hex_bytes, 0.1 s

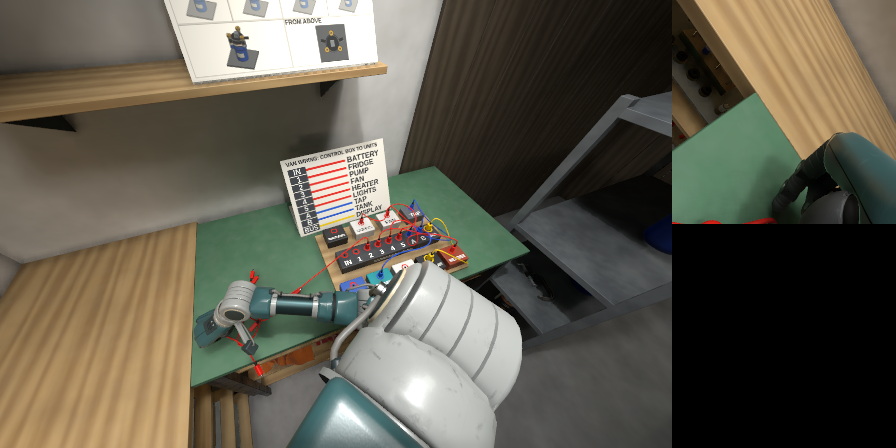R -330 701 181, -13 97 22, -85 0 -52, 3, tips 15 33 124, 17 58 125, 7 43 69, -10 41 61, -22 40 56. Base. Head -54 49. Camera 1522, 0 76 65, 100 0 0

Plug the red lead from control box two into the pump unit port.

7E97F07B281D850873D45800800800800800800800800800800800800800800800800800800800800
